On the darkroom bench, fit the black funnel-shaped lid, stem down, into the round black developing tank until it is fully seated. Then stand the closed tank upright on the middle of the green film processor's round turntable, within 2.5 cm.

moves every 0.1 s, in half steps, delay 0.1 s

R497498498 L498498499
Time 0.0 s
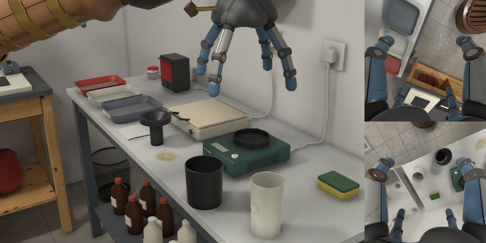C522 R530565472500600500562500578195t500390679i609500679m500609679r391500679e489503376 L376565658505600502516501401196t500610679i610500679m500390679r390500679e416509564

Ri503500499r497500499 L498498499
Ri513500494r487500494
Ri523500489r477500489
Ri526500486r474500486
Ri521500486r479500486
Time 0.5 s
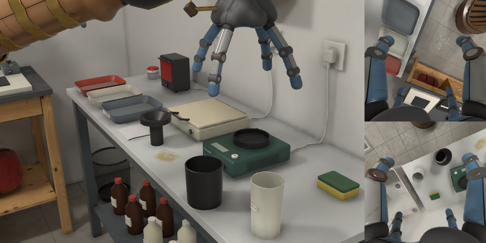C522 R530565472500600500562500578195t500390679i631500669m500609679r369500669e489502376 L376565658505600502516501401196t500610679i610500679m500390679r390500679e416509564

Ri514500489r486500489
Ri509500493r491500493
hold
Rt500501500
R490504513501496498500t500506500m500494500
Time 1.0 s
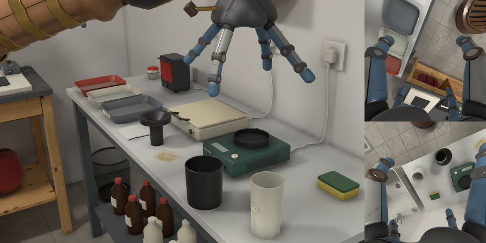C522 R530565472500600500562500578195t500391679i645500658m500609679r355500658e489502376 L376565658505600502516501401196t500610679i610500679m500390679r390500679e416509564

R476514532504488498500t500511500m500489500
R461524556507480497500t500511500m500489500e512520531
R449532572508472495500t500509500m500489500e514524539
R442536584509464494500t500506500m500489500e515528544
R438538591511456493500t500505500m500489500e517534550
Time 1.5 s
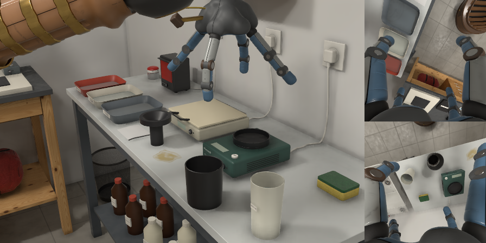C522 R520573489503600506543494590167t500406679i645500659m500593679r355500659e491507383 L376565658505600502516501401196t500610679i610500679m500390679r390500679e416509564

R434540593513452489500t500505500m500489500e516538551
R434540593514450488500t500507500m500491500e514540550
R434540593514446485500t500508500m500496500e512538554
R434540593513444482500t500508500m500497500e510538557
R434540593514444480500t500499500i501500499m500495500r499500499e507536558
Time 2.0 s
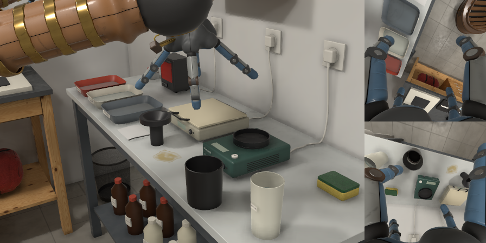C522 R502584516509598520493481598145t500416679i644500659m500581679r355500659e495516398 L376565658505600502516501401196t500610679i610500679m500390679r390500679e416509564

R436542594512446479500t500510500i498500501m500477498r502500501e505538561
R436542594512446477500t500501500i502500498m500500499r498500498e500534573
R434540593510446476500t500502500i503500497m500502500r497500497e497528571
R435540592511448474500t500499499i503500497m500511500r497500497e493530577
R437540593509450473500i505500496r495500496e489530580
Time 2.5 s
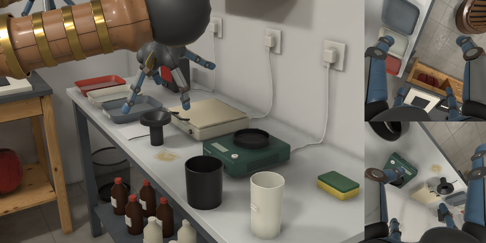C522 R485596544516592535441481578137t500420679i642500661m500576679r358500661e494523417 L376565659505600502516501401196t500610679i610500679m500390679r390500679e416509564

R437542593508454475500i503500497r497500497e483526586
R437540593508458475500m500502500e479524585
R442546591507462474500i505500496r495500496e474532589
R452554590506466475500i505500496r495500496e471536587
R467558578506474483500e473540572
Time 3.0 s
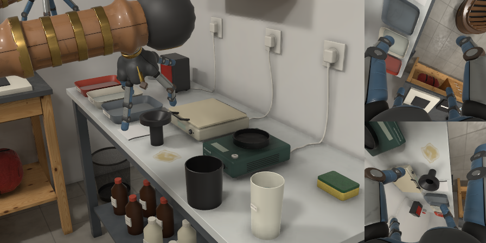C522 R469610571521586546412496547139t500421678i643500660m500579679r357500660e488530441 L376565659505600502516501401196t500610679i610500679m500390679r390500679e416508564

R485558563504484489500e474546562
R499552544e479542546
R507542527
R506526513
R502508504501500498500
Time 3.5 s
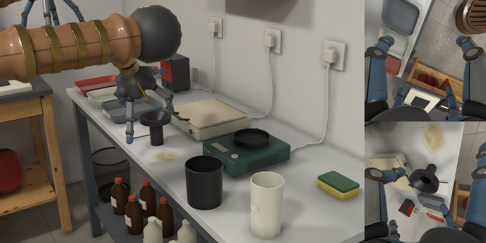C522 R468622583521585549409500541139t500421678i646500658m500580679r354500658e483538452 L376566659505600502516501401196t500610679i610500679m500390679r390500679e416508563

R502500497501500498500
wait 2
R499498497
hold
R499496495
hold
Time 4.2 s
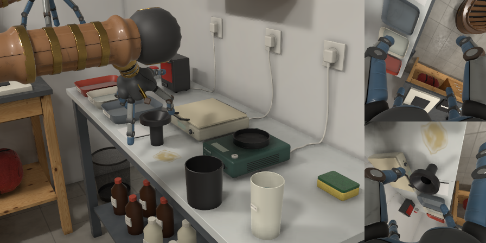C522 R468623583522584549409500541139t500421678i646500658m500580679r354500658e483539452 L376566659505600502516501401196t500610679i610500679m500390679r390500679e416508563

hold
hold
R503512507t500503500m500496500
R509526517t500505500m500494500
R511534521
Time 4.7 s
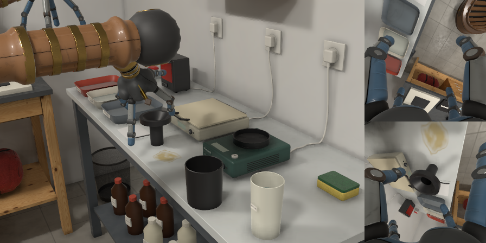C522 R469626585522584549409500541134t500423678i646500658m500577679r354500658e482541453 L376565659505600502516501401196t500610679i610500679m500390679r390500679e416508563

R511536521t500504500m500494500
R507532519t500503500m500495500r501500500
R508522514t500514499i497500503m500480498r503500503e488516516
Rt500502500i500500499m500499500r499500499
R499500497i500500499r499500499
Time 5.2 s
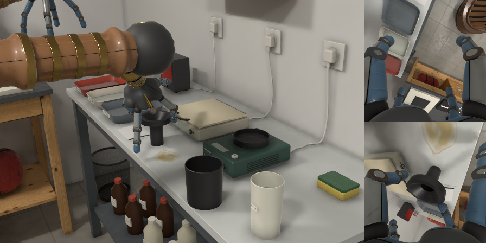C522 R471633590522584549409500541108t500434678i644500659m500562678r355500658e480546457 L376566659505600502516501401196t500610679i610500679m500390679r390500679e416508563

Rt500495501i502500498
Rt500504501m500496501
Rm500495500
Rt500505500m500495500
Rt500505500m500495500
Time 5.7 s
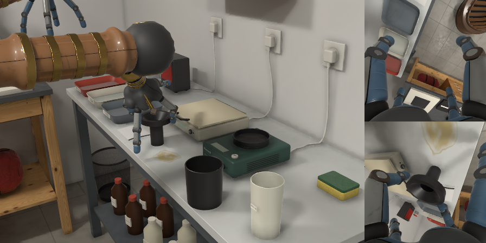C522 R471633590522584549409500541110t500435679i646500657m500565679r358500661e480546457 L376565659505600502516501401196t500610679i610500679m500390679r390500679e416508563

Rt500505500m500495500
Rt500505500m500495500
Rt500506499i499500501m500491499
Rt500519495i493500506m500473493r499500499
Rt500530490m500457485r503500502
Rt500533489i492500506m500453482r506500505
Rt500533489i492500506m500452481r506500505
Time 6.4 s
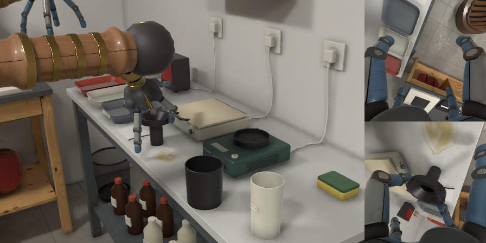C522 R471633590522584549409500541102t500440678i639500663m500562679r364500666e480546457 L376566659505600502516501401196t500610679i610500679m500390679r390500679e416508563

Ri492500506m500451481r504500503
Ri492500505r504500503
Ri492500505
Ri492500505r503500502
R499492497i492500505
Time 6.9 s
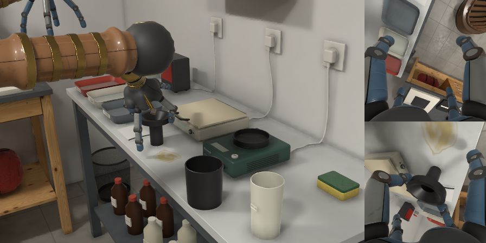C522 R471633590522584549409500541102t500440678i627500671m500562679r370500670e480546457 L376565659505600502516501401196t500610679i610500679m500390679r390500679e416508563

R499468497i491500505
R500442496
R502418489500502500500i495500502e507458492
R505404480500504500500i496500502e508444486
R510404464500508500500e513442475
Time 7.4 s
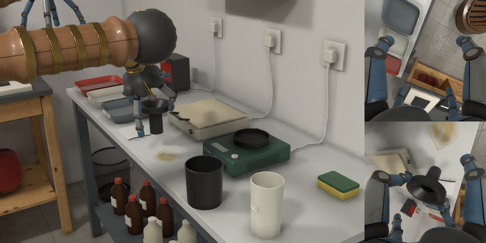C522 R472617588523584549409500542102t500440678i617500676m500562679r371500671e482536454 L376565659505600502516501401196t500610679i610500679m500390679r390500679e416508563

R518412448500510500500e518450462
R524428430499512502500e524456445
R530446415499514502500e527466437
R535466407500514500500e527474428
R538482402500514500500e526482427
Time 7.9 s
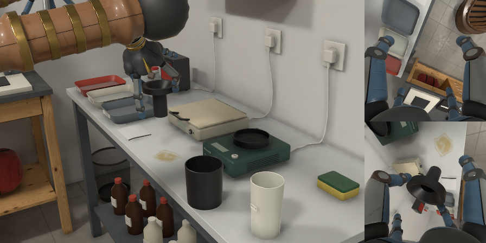C522 R479599569529584546415500553102t500440678i616500677m500562679r371500671e489523437 L376565659505600502516501401196t500610679i610500679m500390679r390500679e416509564

R537494401497516501500e524486421
R535498400497516501500e520490424
R536500398499516502500e517492422
R538498399500516500500e515492418
R538500399498516499500e512494418
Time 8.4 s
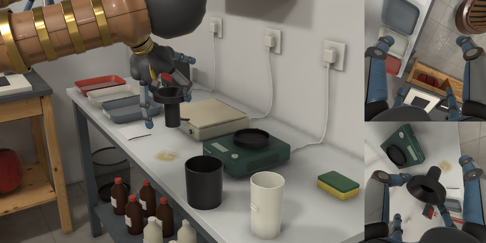C522 R490599542535584542424500565102t500440678i616500677m500562679r371500671e494519414 L376566659505600502516501401196t500610679i610500679m500390679r390500679e416509564

R538500399497516501500e508496421
R537500401499516502500e504494420
R537500401499514502500e500492416
R538500399498512499500e496494414
R537500401498512499500e493496414
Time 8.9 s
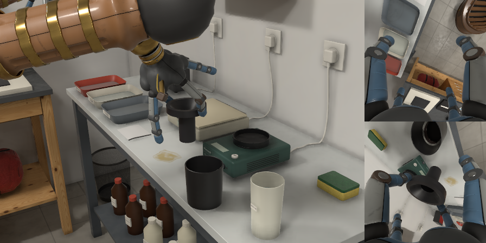C522 R500599514540584536433500574102t500440678i616500677m500562679r371500671e494517389 L376566659505600502516501401196t500610679i610500679m500390679r390500679e416509564

R530502411499510502500e491498422
R527506425499506502500e490500435
R519512446
R510516468
R504510486
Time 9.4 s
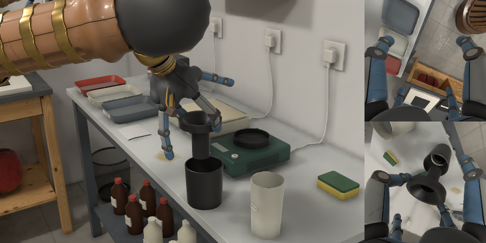C522 R507601497541584534437500577102t500440678i616500677m500562679r371500671e492517372 L376565658505600502517501401196t500610679i610500679m500390679r390500679e416509564

hold
hold
hold
R498520499
R501544498
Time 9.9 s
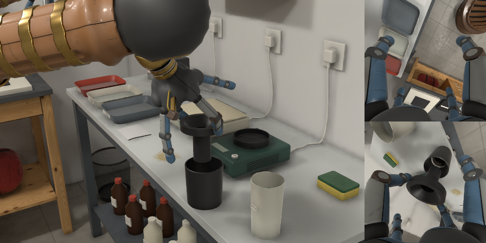C522 R507604496541584534437500578102t500440678i616500677m500562679r371500671e492519372 L376565658505600502516501401196t500610679i610500679m500390679r390500679e416509564

R503562499
R502568501e510546515
R500568500e509546517
R499560497e506546509
R498546496e504538505
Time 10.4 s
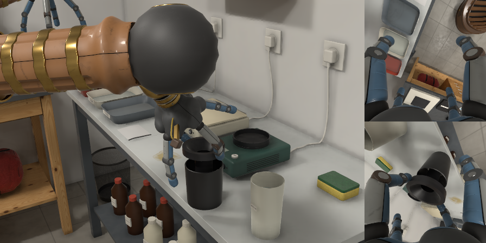C522 R508620497541585534437500578102t500440678i616500677m500562679r371500671e494528374 L377565659505600502516501401196t500610679i610500679m500390679r390500679e416509564

R497532498e503530507
R497522498e502524508
R497518498e502514508
R498516499
R498514499
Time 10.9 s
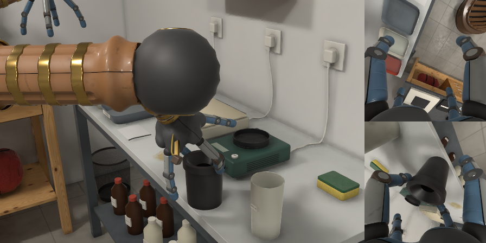C522 R508629497542584534437500577102t500440678i616500677m500562679r371500671e495536375 L376565658505600502516501401196t500610679i610500679m500390679r390500679e416509564

R498512496
R499510497
hold
R498504499t500532490m503451481r501500500
hold
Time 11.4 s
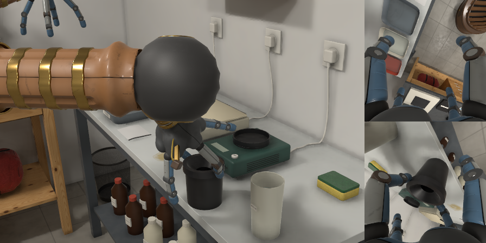C522 R508631497542584534437500577102t500440678i616500677m499562678r372500671e495538375 L376565658505600502516501401196t500610679i610500679m500390679r390500679e416509564

Rr502500501
Rt500525493m502462488r503500502
R499504497t500508499m501486498r501500501
R499506497t500499500m500500501r499500500
R499508497t500499500m500501500
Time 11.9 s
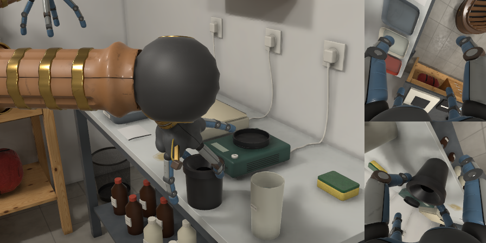C522 R508631497542584534437500577104t500439678i616500677m498563679r373500672e495538375 L376565658505600502516501401196t500610679i610500679m500390679r390500679e416509564

R501510498t500499500m500501500
R500508500t500498500m500502500
R498508499t500494500i505500497m501505500r496500497
R497512498497500505500t500493500i517500491m501506500r491500493
R498516499493500508500t500496500i523500486m501503500
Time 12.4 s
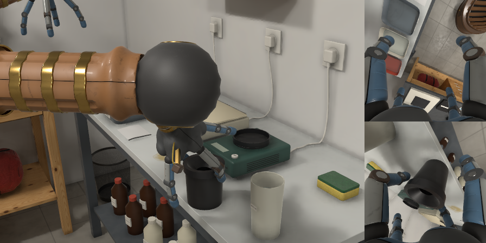C522 R508635497540585533437500578115t500433678i622500674m499568679r369500670e495540376 L376565658505600502516501401196t500610679i610500679m500390679r390500679e416509564

R500518500493500508500r490500492
R501518498494500506500t500503500i515500488m501497500r488500490
R498512499497500505500t500505500m501495500
R498506499498500503500m500495500r494500495
Rt500505500m500495500
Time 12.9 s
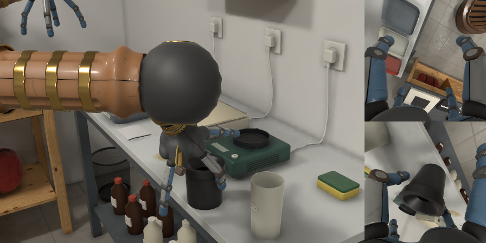C522 R508639497535589529437500578110t500435678i645500658m500565679r355500658e496540379 L376565658505600502516501401196t500610679i610500679m500390679r390500679e416509564

Rt500504500m500495500
Rt500504500m500495500
Rt500504500m500495500
Rt500504500m500495500
Rt500504501m500495500
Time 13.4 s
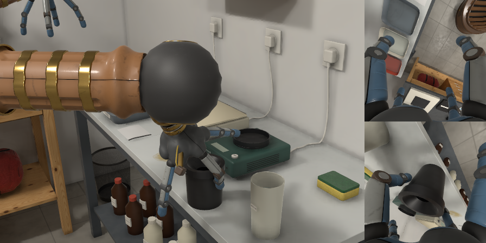C522 R508639497535589529437500578098t500441679i645500658m500559679r354500657e496540379 L376565658505600502516501401196t500610679i610500679m500390679r390500679e416509564

Rt500504501m500495500
Rt500505500m500499500
Rt500506498i499500501m500491498r501500501
Rt500518494i495500505m500473491r507500506
Rt500529489i492500506m500457482
Rt500531488i492500506m500454480r508500506
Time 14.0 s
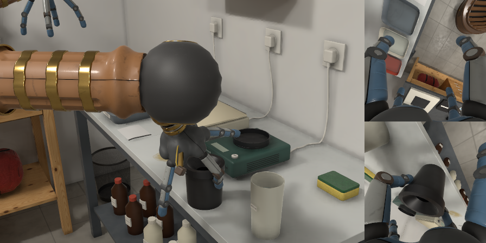C522 R508639497535589529437500578089t500446679i644500660m500555679r357500660e496540379 L376565658505600502516501401196t500610679i610500679m500390679r390500679e416509564

Rt500532488i490500508m500454480r508500506
Ri495500504r508500506
Ri497500502r508500505
R497498498r508500505
Rr508500505
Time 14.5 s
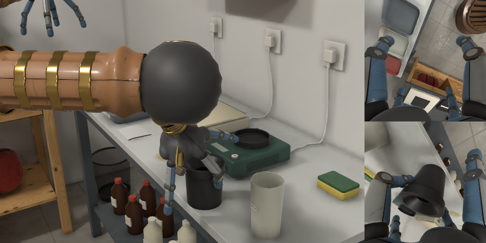C522 R508639497535589529437500578088t500446678i630500670m500554678r370500669e496540379 L376565658505600502516501401196t500610679i610500679m500390679r390500679e416509564

Ri498500501r508500505
Ri497500502r509500505
hold
R498484499i497500502m499454480r505500502
R498460499i499500500r504500501e501470503 Le502506501
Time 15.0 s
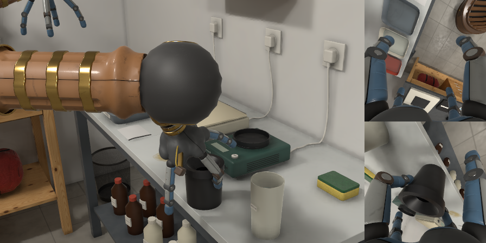C522 R508639497535589529437500578088t500446678i627500672m501554678r381500676e496540379 L376565658505600502516501401196t500610679i610500679m500390679r390500679e416509564

R501432503e499452502
R505412508i499500500e498444508
R516408524i496500502e499446518
R530414544i495500503e501454538
R542436563e504474556
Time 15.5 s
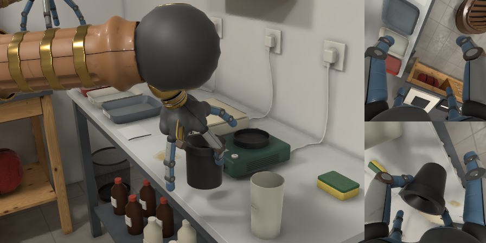C522 R511619501535589529437500578089t500446678i624500674m501555678r384500676e495525382 L376565658505600502516501401196t500610679i610500679m500390679r390500679e416509564

R553460579500498500500i497500502r500500501e506494571
R557480584e506510583
R557490584501498498500i499500500e504518586
R556494585i501500499r501500500e500522584
R557496584502498497500e497526590
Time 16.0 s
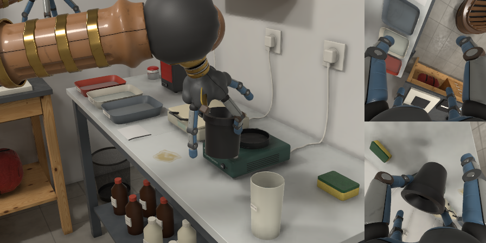C522 R526612524534590529436500577089t500446678i619500676m501555678r384500677e496526403 L377566659505600502516501401196t500610679i610500679m500390679r390500679e416509564

R557496584502498497500i498500500e494530592
R557498584e488530593
R553500579501498498500i497500501e483532590
R549500569i497500501m498454480e480530588
R538504553e480526576
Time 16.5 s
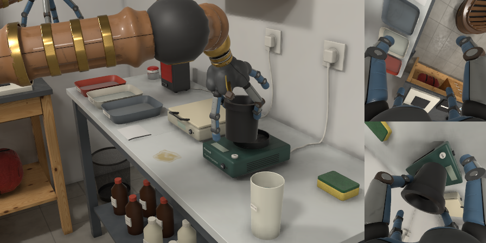C522 R542612547533590529434500575089t500446678i617500676m501555678r385500677e493533428 L376566659505600502516501401196t500610679i610500679m500390679r390500679e416509564

R524510533
R512510514
hold
R500498496
hold
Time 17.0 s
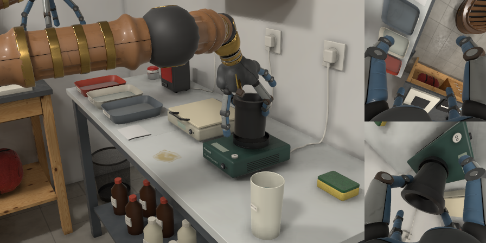C522 R547614555534589529434500575089t500446678i615500677m500555678r385500677e491536434 L376565659505600502516501401196t500610679i610500679m500390679r390500679e416509564

hold
hold
R498502496506500494500
R498508496509500489500
R498514496
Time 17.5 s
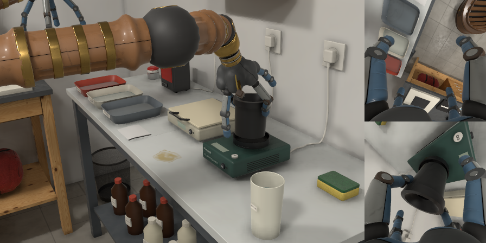C522 R547616555537587532434500575089t500446678i615500677m499555678r385500677e492536432 L376566659505600502516501401196t500610679i610500679m500390679r390500679e416509564

R498516496
R498520496
R499518497
R498510496
hold
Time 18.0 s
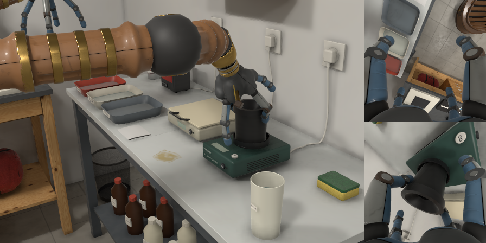C522 R547621555538586533434501575089t500446678i615500677m499555678r385500677e492540432 L376566659505600502516501401196t500610679i610500679m500390679r390500679e416509564

Rm502454480
hold
R499498497
hold
R499500497t500524492m501464487
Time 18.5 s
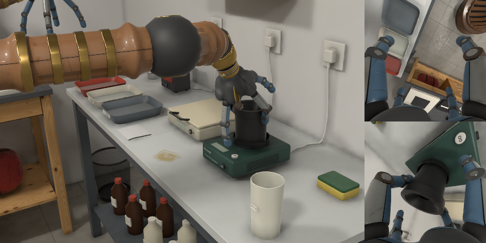C522 R547621555538586533434500575089t500446678i615500677m499555678r385500677e492540432 L376565659505600502516501401196t500610679i610500679m500390679r390500679e416509564

Rt500509498m500487497
Rt500499500m500500501
Rt500499500m500501500
Rt500499500m500501500
Rt500498500m500502500
Rt500495500i507500497m501505500r493500497
Rt500488500i519500490m501512500r484500491
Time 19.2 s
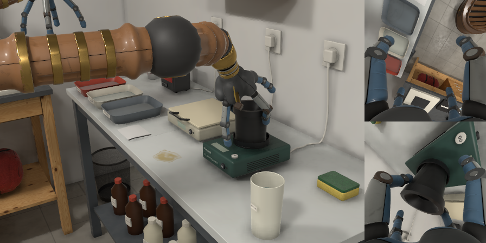C522 R547621555538586533434501575095t500443679i615500677m499558679r385500677e492540432 L376566659505600502516501401196t500610679i610500679m500390679r390500679e416509564

Ri520500489r483500491
Ri519500488m500507500r484500490
Ri513500490r486500490
Ri509500493r488500491
R498494496t500497500i504500496m500503500r491500493
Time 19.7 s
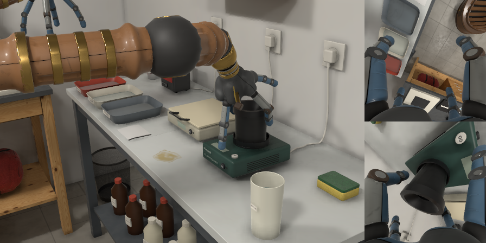C522 R547621555538586533434501575117t500431679i641500662m500568679r361500663e492540432 L376565659505600502516501401196t500610679i610500679m500390679r390500679e416509564

R495482492t500492500i505500496m500508500
R490466489t500487500i505500496m500513500e500482496
R483450485t500485500m500516500e502470489
R477436479t500489500i501500499e503464483
R469430470i501500499e505460473
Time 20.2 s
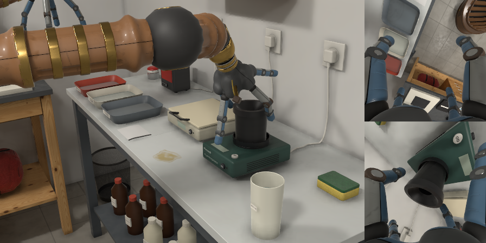C522 R545613553539586533434501575147t500416679i645500658m500583679r354500658e493532428 L376566659505600502516501401196t500610679i610500679m500390679r390500679e416509564

R461428465e506460464
R451436457e505460456
R447444452e504460455
R447450452e501464459
R450456456e500470465
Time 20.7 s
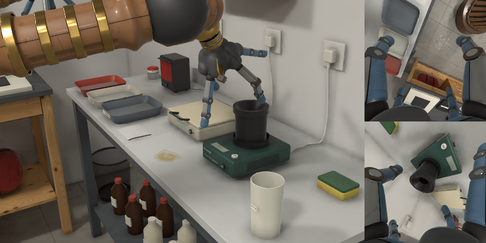C522 R533596542539586533434501575154t500413679i644500659m500587679r354500658e494519414 L376565659505600502516501401196t500610679i610500679m500390679r390500679e416509564

R459464464e499478474
R470472472e499484478
R483486482
hold
hold
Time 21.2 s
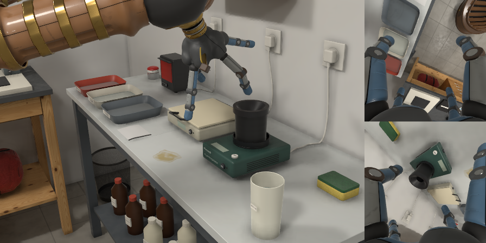C522 R524589535539586533434501575154t500413679i644500659m500587679r354500658e494514408 L376565659505600502516501401196t500610679i610500679m500390679r390500679e416509564

hold
hold
hold
hold
hold
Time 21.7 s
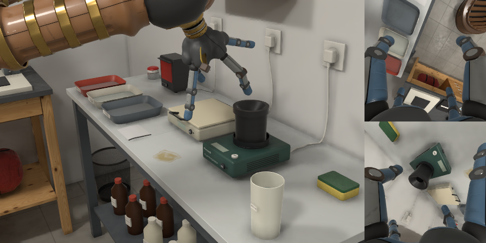C522 R524589535538586533434501575154t500413679i644500659m500587679r354500658e494514408 L376565659505600502516501401196t500610679i610500679m500390679r390500679e416509564

hold
hold
hold
hold
hold
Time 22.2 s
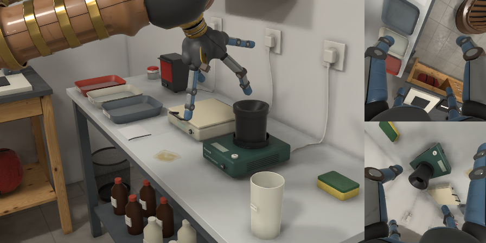C522 R524589535538586533434501575154t500413679i644500659m500587679r354500658e494514408 L376565659505600502516501401196t500610679i610500679m500390679r390500679e416509564

done
